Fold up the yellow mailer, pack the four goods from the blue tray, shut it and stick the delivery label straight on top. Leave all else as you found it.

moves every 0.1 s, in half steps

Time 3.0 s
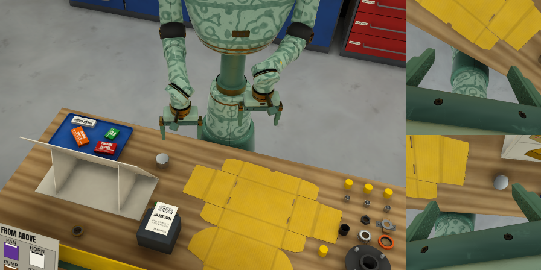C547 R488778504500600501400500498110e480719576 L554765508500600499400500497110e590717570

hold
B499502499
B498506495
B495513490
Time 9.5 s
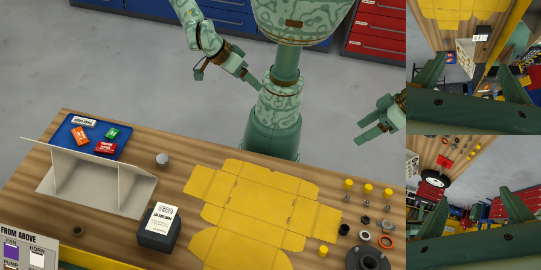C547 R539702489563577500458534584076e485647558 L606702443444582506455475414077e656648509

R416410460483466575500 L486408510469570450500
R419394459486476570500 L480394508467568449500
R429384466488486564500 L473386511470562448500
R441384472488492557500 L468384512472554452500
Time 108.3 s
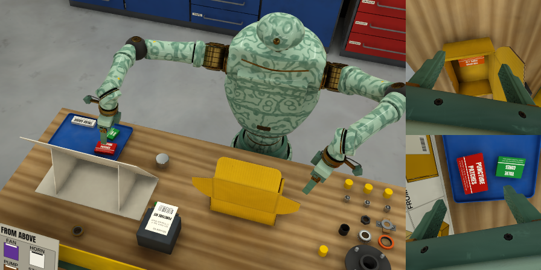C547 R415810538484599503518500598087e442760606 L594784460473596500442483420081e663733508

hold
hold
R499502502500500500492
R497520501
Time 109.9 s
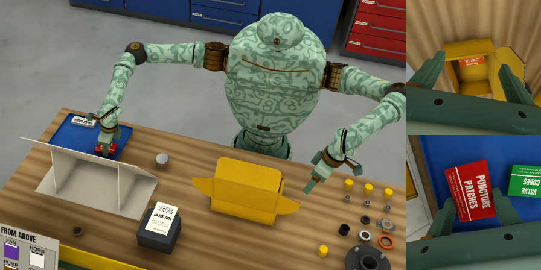C547 R412833538483599503519500598054e441765605 L594784460473596500442483420081e663733508

R500498500500500500500
hold
R502496501500500500492
R502480501
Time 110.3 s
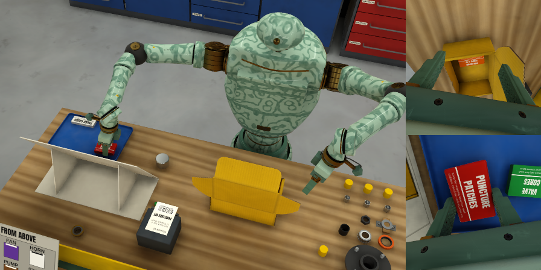C547 R412833538483599503519500598054e441765605 L594784460473596500442483420081e663733508

R500464500
R500460500
R501464503
R501478503
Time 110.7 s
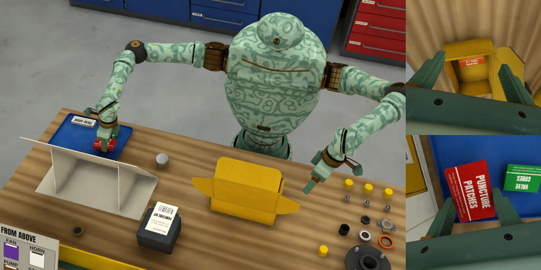C547 R412826538483599503519500598054e441764606 L594784460473596500442483420081e663733508

hold
R500498500
hold
R502492501
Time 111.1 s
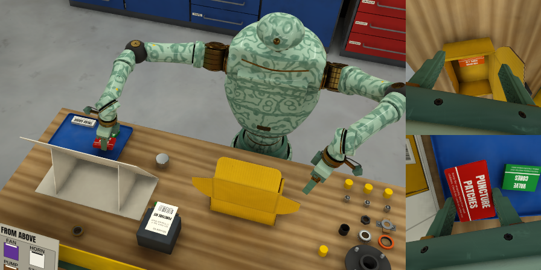C547 R412825538483599503519500598054e441763606 L594784460473596500442483420081e663733508

R508466498
R522442493500496500500
R558438479500486500500
R592448464502476501500
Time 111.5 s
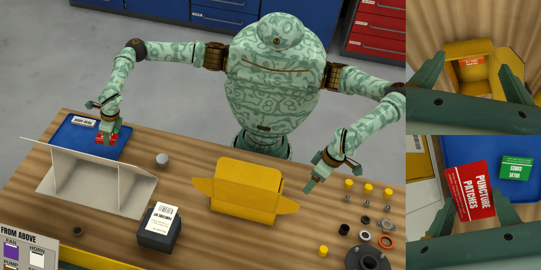C547 R418815536483599502514500599054e442762606 L594784460473596500442483420081e663733508

R614460454502472501500
R622470452501470498500e506472463
R625476454499470497500e507470454
R626476453498470499500e510470446
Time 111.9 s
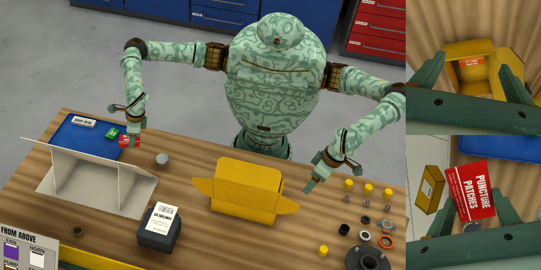C547 R443808526482598499493500600054e443756598 L594784460473596500442483420081e663733508

R626482453500468500500e515468435
R626486453501466498500
R626492450499464497500
R627496451499462497500
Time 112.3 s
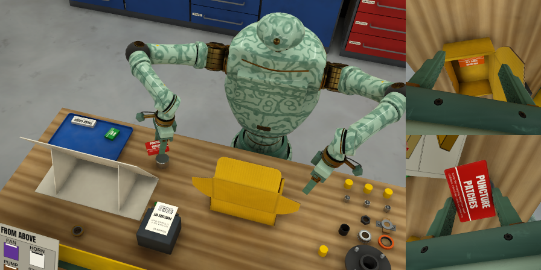C547 R470805515483598495468500595054e447749583 L594784460473596500442483420081e663733508

R627498451499460497500
R629498449501458498500
R625500447500456500500
R625500444498454499500
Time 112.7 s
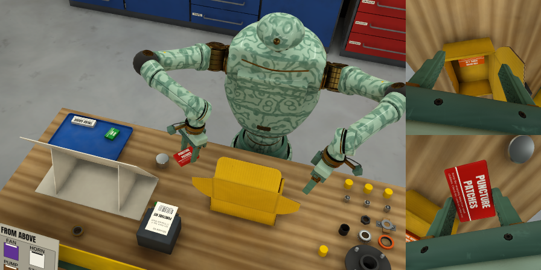C547 R493804506485598491445499583054e457745564 L594784460473596500442483420081e663733508

R625500440499448497500
R625500437499444497500
R621502435498440499500
R614512435498440499500
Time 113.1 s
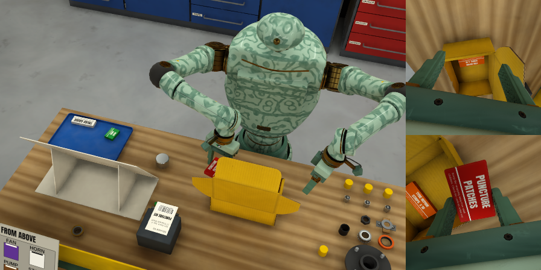C547 R523804491490598486414499551054e474744546 L594784460473596500442483420081e663733508

R586552447498454499500
R556592463498472499500
R525610481499486497500
R507606490
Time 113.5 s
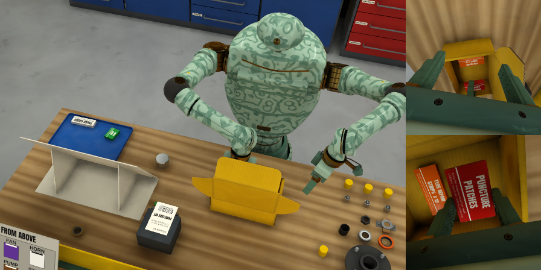C547 R536821482494599484404499529054e484754536 L594785460473596500442483420081e663733508

R499584497
R500558500
R501532503
hold
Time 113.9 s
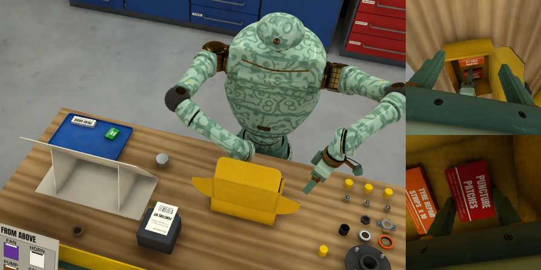C547 R536834482495599484404500528054e484761535 L594784460473596500442483420081e663733508

hold
R500500500
hold
hold
hold
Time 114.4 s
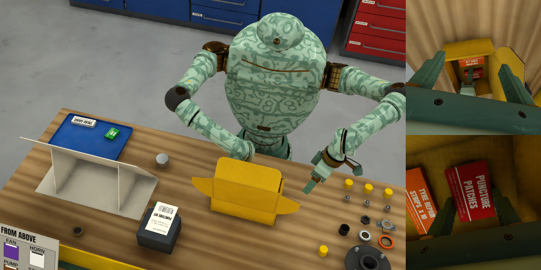C547 R536834481495599484404500529054e484761535 L594784460473596500442483420081e663733508

R501500503500500500514
hold
hold
R500498500
R500496500
